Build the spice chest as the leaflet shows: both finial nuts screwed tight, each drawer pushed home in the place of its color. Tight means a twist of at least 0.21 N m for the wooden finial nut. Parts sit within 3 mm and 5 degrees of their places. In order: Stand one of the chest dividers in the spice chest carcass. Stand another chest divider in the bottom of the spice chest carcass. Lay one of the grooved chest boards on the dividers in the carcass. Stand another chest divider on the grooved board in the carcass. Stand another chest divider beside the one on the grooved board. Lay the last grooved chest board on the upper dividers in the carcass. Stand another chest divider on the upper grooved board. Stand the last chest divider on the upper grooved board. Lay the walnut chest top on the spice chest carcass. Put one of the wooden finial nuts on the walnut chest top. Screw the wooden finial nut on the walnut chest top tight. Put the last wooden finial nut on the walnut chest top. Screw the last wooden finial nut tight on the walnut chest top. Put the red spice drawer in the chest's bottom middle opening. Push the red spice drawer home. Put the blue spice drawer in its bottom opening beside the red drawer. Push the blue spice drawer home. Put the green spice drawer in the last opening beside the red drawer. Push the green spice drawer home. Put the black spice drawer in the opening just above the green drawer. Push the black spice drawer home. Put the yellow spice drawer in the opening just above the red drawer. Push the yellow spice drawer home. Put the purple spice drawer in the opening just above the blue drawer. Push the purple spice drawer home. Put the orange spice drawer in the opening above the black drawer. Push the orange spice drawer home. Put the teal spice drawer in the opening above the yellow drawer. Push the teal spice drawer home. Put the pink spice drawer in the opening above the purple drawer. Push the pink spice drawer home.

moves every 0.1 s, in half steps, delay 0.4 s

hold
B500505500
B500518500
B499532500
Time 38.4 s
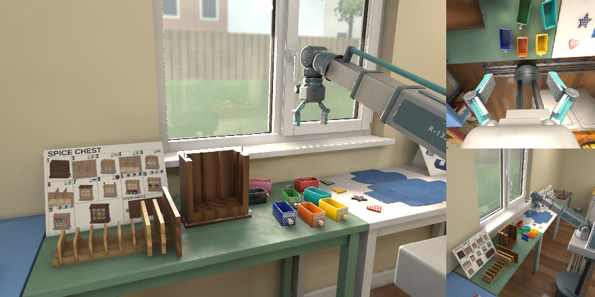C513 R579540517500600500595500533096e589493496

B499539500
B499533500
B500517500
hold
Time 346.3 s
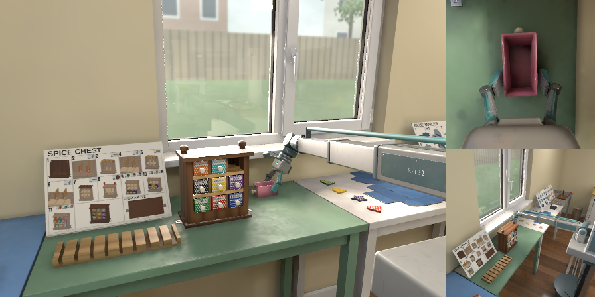C513 R555620579453587483465500594069e587568565

R500474500
R498448499501500498500
R496424495504500488500
R492418489509500475503
R478428477516500452500
R467446469525500432500
R449472468531500417500
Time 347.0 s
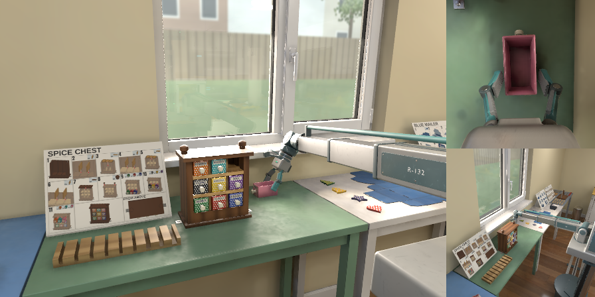C513 R555617579453587483465500594069e587565565

R441498478533500413500
R445520493529500425500
R456534502524500442500
R472532506515500463500
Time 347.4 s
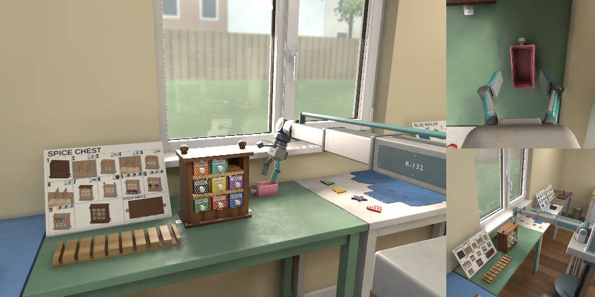C513 R552605576472596489465501594072e575550559

R484522505509500480500
hold
R497504501502500496500
hold
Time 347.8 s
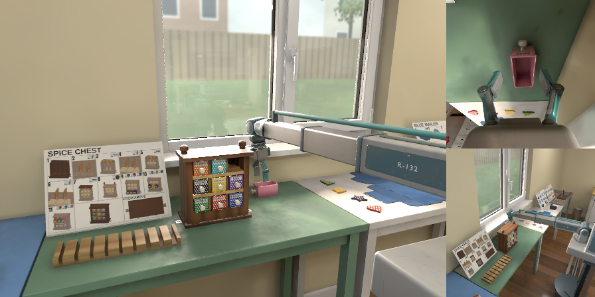C513 R544607574515599505465500594072e546550549

hold
hold
R500520500
R499542497
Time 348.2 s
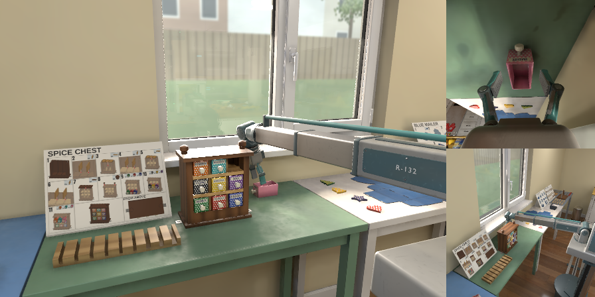C513 R542609575524597509465500594072e540553548

R499558497
R498560499
R500544500
hold
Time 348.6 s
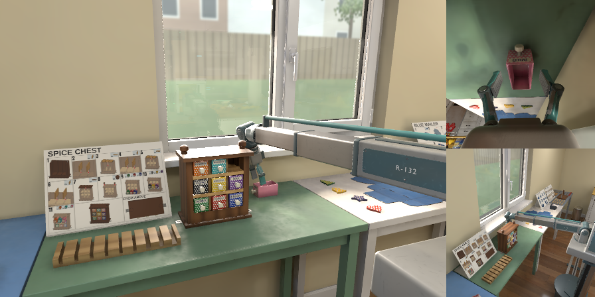C513 R542611574524597509465500594072e540554547

hold
R500500500500500500460
R500500500500500500460
R500500500500500500460
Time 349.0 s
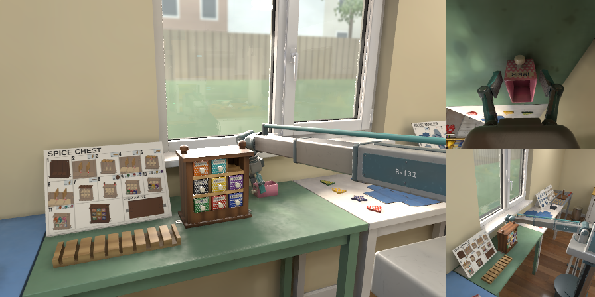C513 R541620574524597509465500594072e540562547

hold
R500500500500500500460
R500500500500500500490
R500500500500500500490
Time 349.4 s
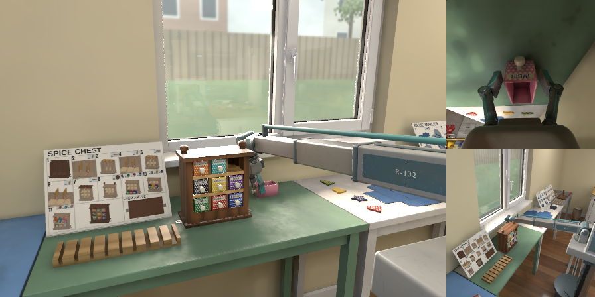C513 R541620574524597509465500594068e540563547

R500500500500500500490
hold
hold
hold
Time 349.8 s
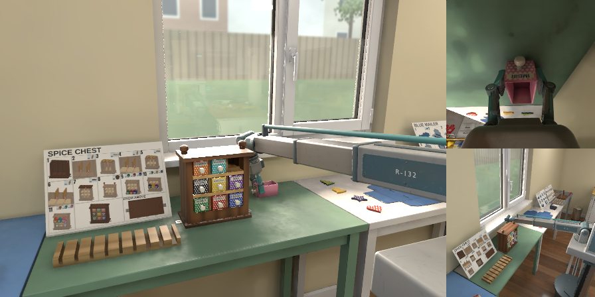C513 R541620574524597509465500594054e540563547

hold
R503476495500498500500
R505450487500496500500
R513424464500490500500
R520412436500480500500
R525414409501464498500
R530418392501450498500
R528426379501440498500
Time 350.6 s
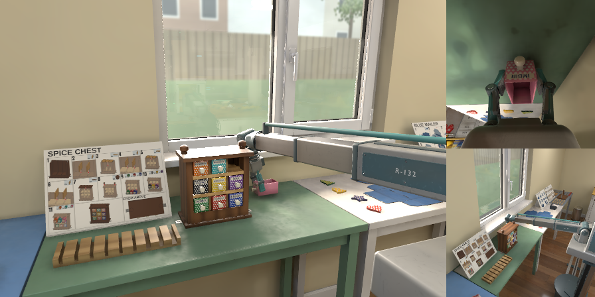C513 R542616573524597509464500593054e540560546

R525432375500436500500
R520440373498434499500
R517442371498432499500
R510446365498432499500
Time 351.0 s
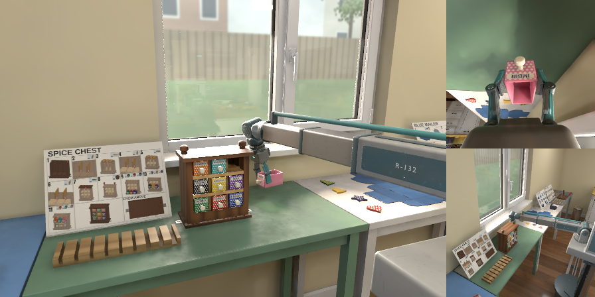C513 R546602559522597514446500584054e545548532

R504450364500432500500
R498452363500432500500
R491456364500432500500
R482456364500432500500
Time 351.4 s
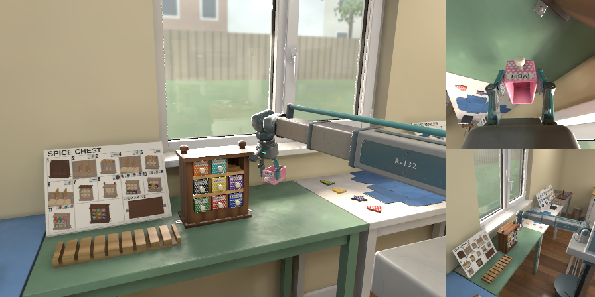C513 R549592538515597521419500558054e553539508

R472458365500432500500
R457460368500432500500
R443462377500434500500
R426464395500440500500
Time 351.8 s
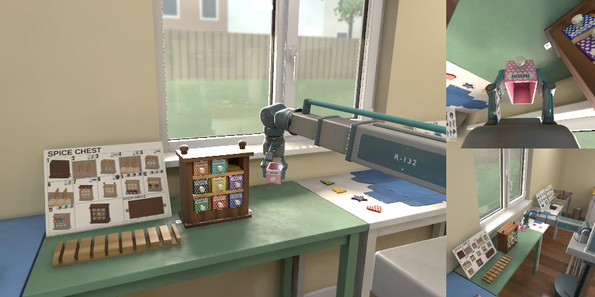C513 R549584516506597525403500523054e559533484

R414468418500450500500
R411472455500466500500
R415478489500480500500
R434486522499490502500
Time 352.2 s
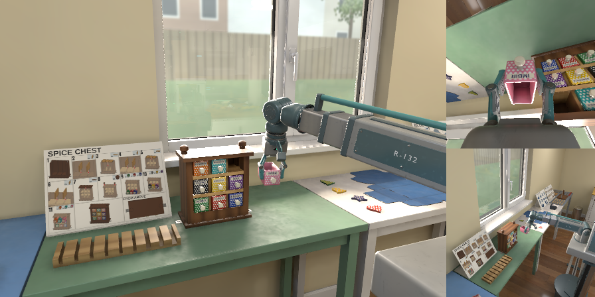C513 R542578495496597526401500486054e560528463

R454492539
R474498536
R487498525500500500500
hold
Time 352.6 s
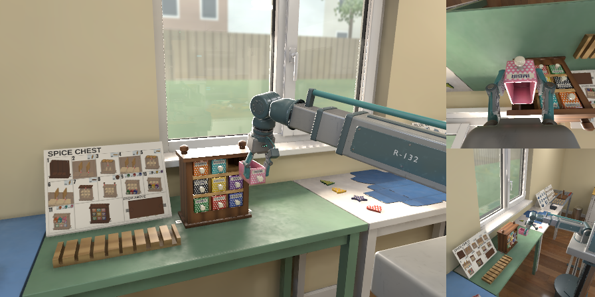C513 R528573488492597525406501467054e552524456

hold
hold
hold
hold
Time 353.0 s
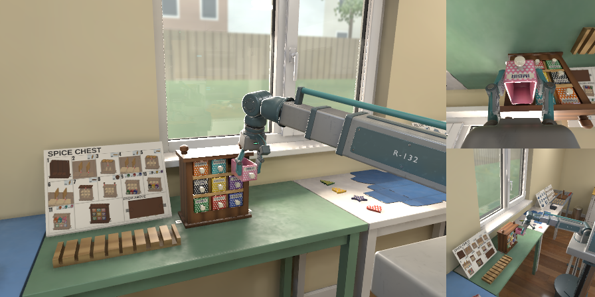C513 R523573493491597524406500465054e546523462

R495500509
R491500520
R486500531
R485500537
R482498547
R479498557
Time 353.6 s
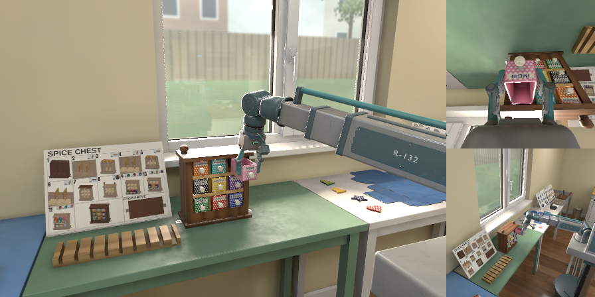C513 R523573494491597524406500466054e546523462

R477500565
R476502562
R483500545
hold
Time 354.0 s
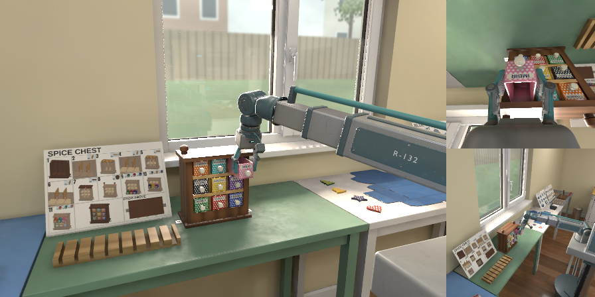C513 R520573500491597524406500466054e543523468

hold
hold
hold
R500500500500500500512
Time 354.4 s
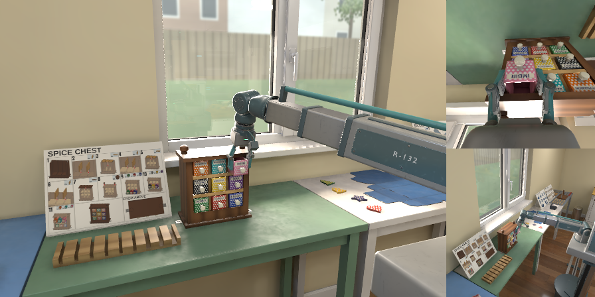C513 R517573509491597524406500466054e539523477

hold
hold
hold
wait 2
R503502495510500503500
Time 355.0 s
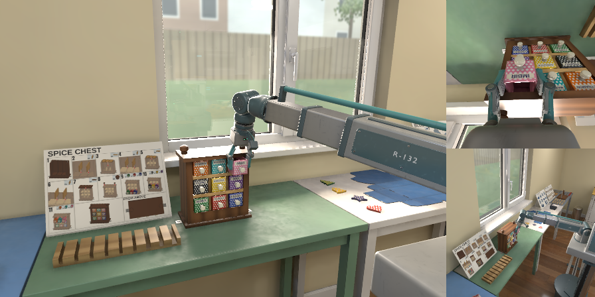C513 R517573510491597524406500466056e538523478

R506502485527500510500
R510504473547500518500
R515504463564500525500
R515504458570500526500
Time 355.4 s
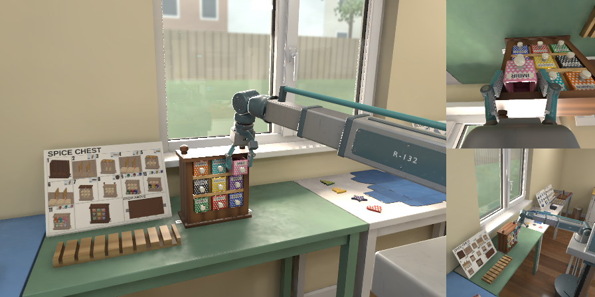C513 R517573510491597524406500466066e538523478

R514502460568498525500
R511500467553498519500
R507504479532498512500
R504506488515500506462
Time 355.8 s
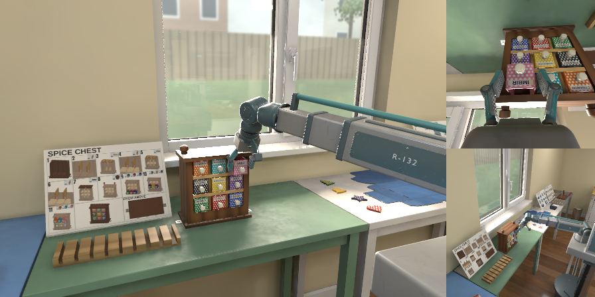C513 R518574506483586548406500466066e544527465

R500506496
hold
hold
hold
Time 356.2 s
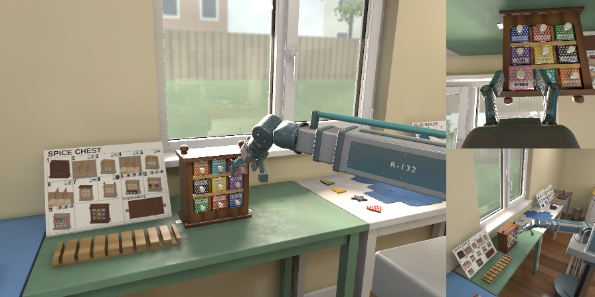C513 R520575501474568569406500465066e553538446

hold
hold
hold
R498500508
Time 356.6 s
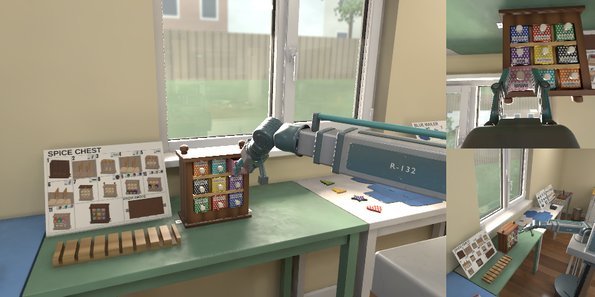C513 R520575500474567570406500466033e554539444

R493500521
R487500536
R483500545
R482500547
R484500543
R487500536
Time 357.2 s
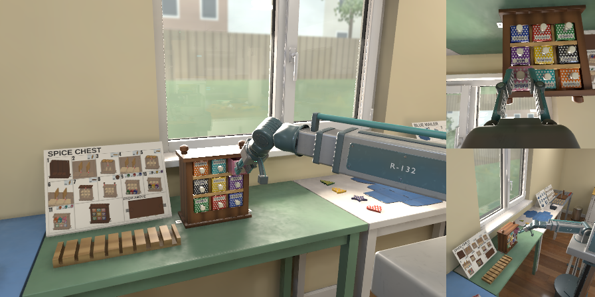C513 R520575501474567570406500466028e553539445

R489500528
R494500520
R496500512
hold
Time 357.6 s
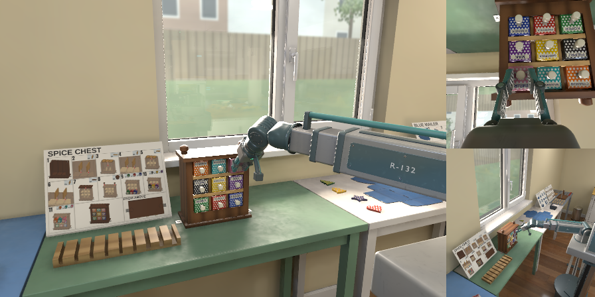C513 R517575509474567570406500466028e550539452

hold
R503492490
R511482470500500500517
R520464445
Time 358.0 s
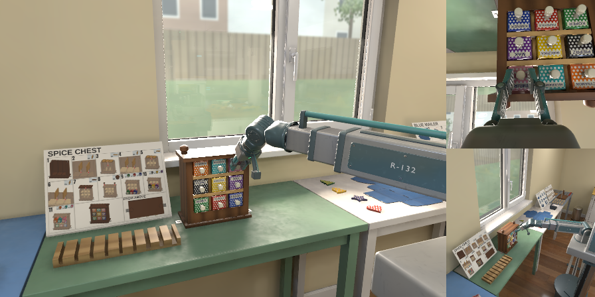C513 R516575512475567570406500466028e549539455

R527448428500500500539
R528436422
R529432425500500500532
R524436433
R519446447
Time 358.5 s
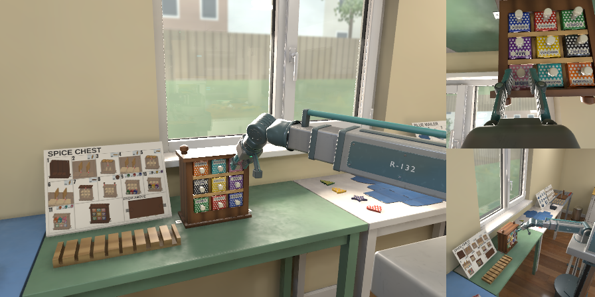C513 R517573508475567570406500466036e550537452

R512466468
hold
R503494495
hold
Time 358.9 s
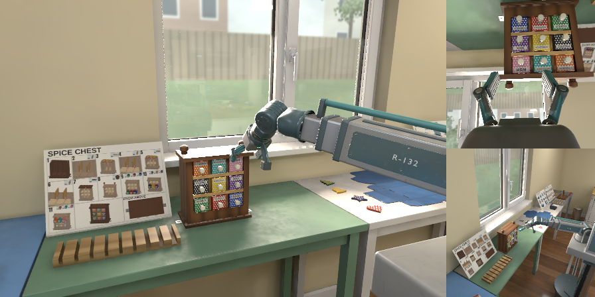C513 R522562496474567570406500465080e555528440

hold
hold
hold
hold
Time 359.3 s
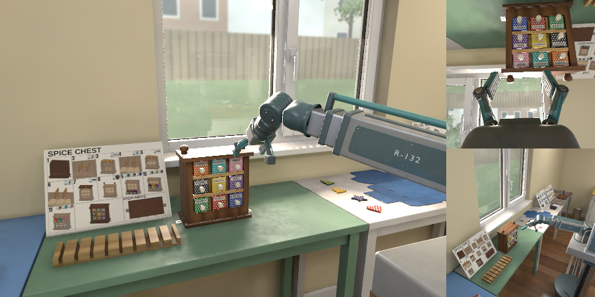C513 R523558492475567570406500466080e557525437

hold
hold
hold
hold
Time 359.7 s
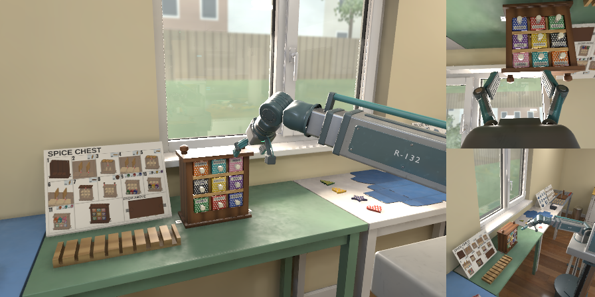C513 R524558492475567570406500466080e557525437

hold
hold
hold
hold
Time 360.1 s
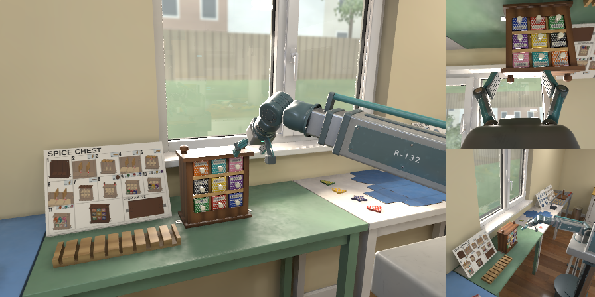C513 R524558492475567570406500466080e557525437

done
